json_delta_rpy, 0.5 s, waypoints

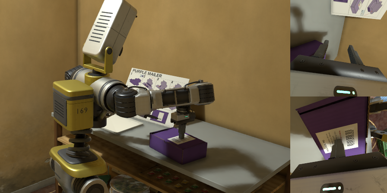R 456 -68 88, 1 0 -100, -100 -5 -1, 0. L 455 127 155, 90 4 -44, 44 3 90, 60. Base. Camera -667 -1366 768, 55 79 -28, 83 -56 5

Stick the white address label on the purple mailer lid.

{"right": {"position": {"x": -37.7, "y": -2.1, "z": 2.8}, "rotation": {"roll": 0.2, "pitch": 0.0, "yaw": 0.0}}, "left": {"position": {"x": 8.8, "y": 21.6, "z": 2.0}, "rotation": {"roll": 0.0, "pitch": -0.1, "yaw": 0.1}}, "base": {"forward": 0.0, "left": -0.1, "turn_left": 0.0}}
